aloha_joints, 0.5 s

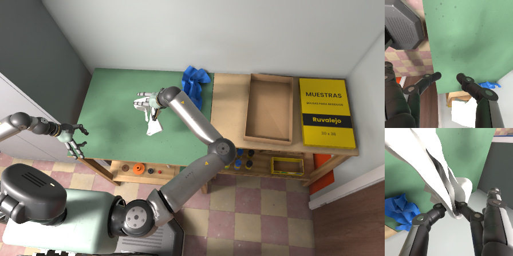R joints 92 51 -85 101 -59 5 56, 629 -141 1059, 33 49 -81, -3 86 51, 0, tips 0 -8 146, 23 84 143, 0 10 148, -23 78 145. L joints 86 70 -90 127 -62 2 -36, 457 203 973, 16 -42 -89, 98 0 18, 30, tips 0 25 145, 23 -102 129, 0 -23 146, -23 -100 132. Torso joints 758. Base. Camera 1 -467 2150, 42 10 -90, 10 -99 -6
[1.499, 1.215, -1.564, 2.209, -1.076, 0.040, -0.622, 0.23, 0.000, 0.025, 0.145, 0.023, -0.102, 0.129, 0.000, -0.023, 0.146, -0.023, -0.100, 0.132, 1.603, 0.882, -1.492, 1.759, -1.038, 0.089, 0.977, 0.00, 0.000, -0.008, 0.146, 0.023, 0.084, 0.143, 0.000, 0.010, 0.148, -0.023, 0.078, 0.145, 0.758, 0.000, 0.000, 0.000]

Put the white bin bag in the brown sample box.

[1.500, 1.215, -1.564, 2.210, -1.076, 0.040, -0.621, 0.24, 0.000, 0.025, 0.145, 0.023, -0.102, 0.129, 0.000, -0.023, 0.146, -0.023, -0.103, 0.128, 1.602, 0.871, -1.483, 1.799, -1.053, -0.005, 1.108, 0.00, 0.000, 0.002, 0.142, 0.023, 0.088, 0.140, 0.000, -0.005, 0.142, -0.023, 0.078, 0.145, 0.758, 0.000, 0.000, 0.000]
